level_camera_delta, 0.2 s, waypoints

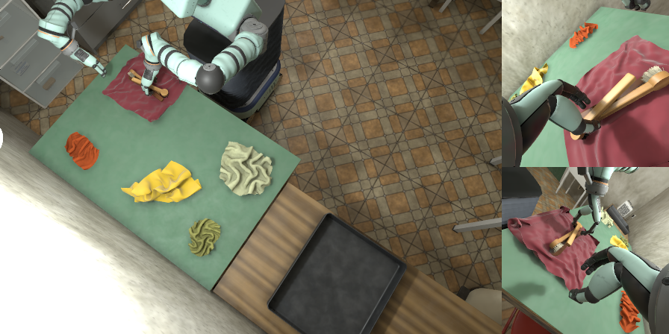R -609 1154 688, 0 100 0, 82 0 -57, 40, tips 12 13 104, 18 65 105, 3 66 105. L -409 1202 642, -2 99 12, 43 -10 90, 33, tips 13 -16 104, 18 -62 105, 4 -62 105. Base. Camera 1245, -1 97 25, 100 1 0

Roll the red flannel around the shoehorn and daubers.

R500500500500500500501t500500500i500501500m500500500 L500484500500500500499t500500500i500500500m500500500
